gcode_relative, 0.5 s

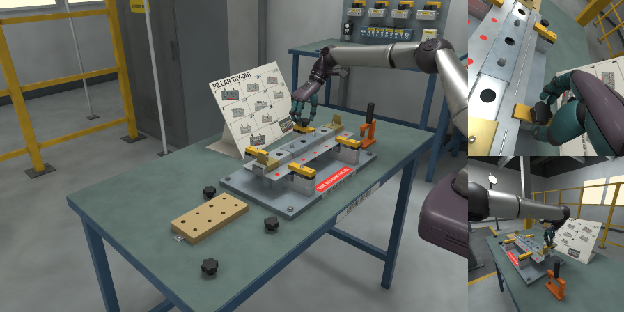R 660 -124 111, 0 1 -100, 26 97 1, 42, tips 15 16 125, 24 74 125, 6 74 125, -10 40 66, -21 39 60. Base. Camera -56 916 591, 65 -62 -45, -70 -71 -4

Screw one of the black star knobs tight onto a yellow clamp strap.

G91 G1 X-0.3 Y0.2 Z-1.9 A0.0 B0.0 C0.0 S16.4
M100 (thumb) 1.1 16.3 -2.7
M100 (index) -0.9 -8.5 -0.7
M100 (middle) 0.0 -8.4 -1.8
